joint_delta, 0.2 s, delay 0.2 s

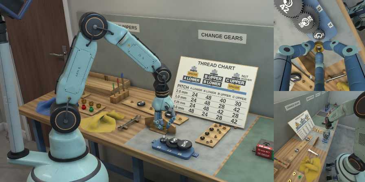R joints 59 16 119 9 42 -157, 206 -352 109, 0 1 -100, -3 100 1, 19, tips 0 -19 147, 15 8 146, -15 9 147. Torso joints 287. Base. Camera -1067 -644 863, 87 28 -40, 27 -96 -7

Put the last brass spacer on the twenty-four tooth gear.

R507519529544437453485t500506497i497497499m505494497
